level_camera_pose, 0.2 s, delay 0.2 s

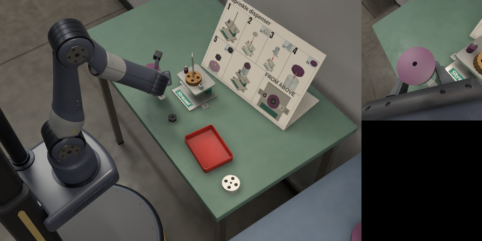R -162 1257 1103, -13 71 70, 98 0 18, 56. Camera 1361, -4 81 59, 100 5 0
R460814526487571570598500518056

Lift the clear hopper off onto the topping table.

R459825525487571569598500518046
